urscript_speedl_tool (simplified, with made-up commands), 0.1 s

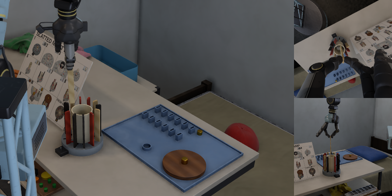R -236 704 1424, -2 100 9, -24 -9 97, 0, tips 0 -12 175, 30 104 173, 0 11 177, -30 104 173. Base. Camera 1053, 3 51 86, 100 -5 0

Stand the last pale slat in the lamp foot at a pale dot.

speedl(in_tool([0.080, -0.021, 0.148, 0.04, 0.02, 0.03]), a=5)
rq_move(255)
set_thumb([0.000, 0.000, 0.000])
set_index([0.000, 0.000, 0.000])
set_middle([0.000, 0.000, 0.000])
set_ring([0.000, 0.000, 0.000])
set_base([0.000, 0.000, 0.00])
